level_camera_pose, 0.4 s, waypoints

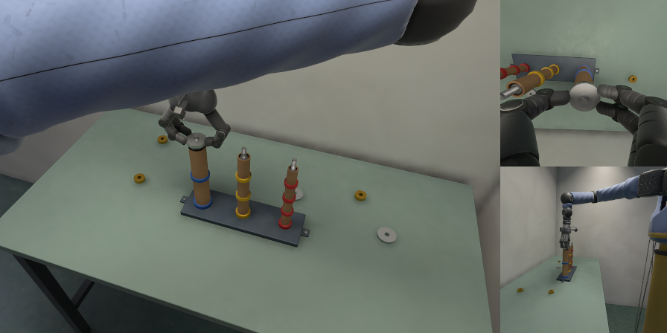R -118 606 688, -1 100 0, -95 -1 31, 40, tips 0 -32 159, 15 30 160, -15 32 160. Base. Camera 859, 2 71 71, 100 -2 0
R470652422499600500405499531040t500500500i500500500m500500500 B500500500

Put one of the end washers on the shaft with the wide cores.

R471655422499600501405499532025t500504499i500498499m500498499
